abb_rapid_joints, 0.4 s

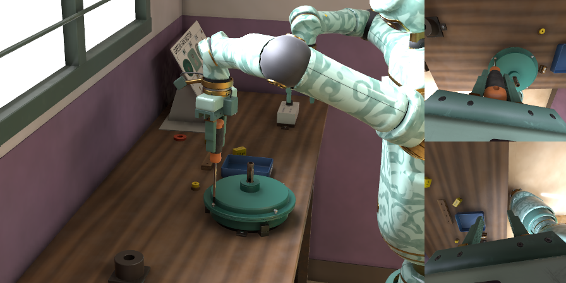R joints 117 75 -91 132 -119 120 -83, 381 -310 191, 0 0 -100, -99 -17 0, 52. L joints 133 23 -117 92 144 -92 70, 533 116 209, 1 2 -100, -28 -96 -2, 32. Torso joints 233. Base. Camera 243 1558 801, 19 -91 -37, -98 -21 1
T_ROB_R: MoveAbsJ [117.4,75.1,-91.1,132.0,-119.2,119.9,-82.9], vmax, fine, tool0;
T_ROB_R: g_MoveTo 52.3;
T_ROB_L: MoveAbsJ [133.3,23.4,-117.1,92.3,144.3,-91.9,70.2], vmax, fine, tool0;
T_ROB_L: g_MoveTo 32.3;
Set_torso [233.0];
Set_base [0.0,0.0,0.0];

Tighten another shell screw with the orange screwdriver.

T_ROB_R: MoveAbsJ [117.4,75.2,-91.1,132.1,-119.2,119.9,-82.9], vmax, fine, tool0;
T_ROB_L: MoveAbsJ [135.2,22.2,-120.6,92.2,145.1,-88.7,121.8], vmax, fine, tool0;
T_ROB_L: g_MoveTo 22.6;
Set_base [-0.1,0.1,0.0];
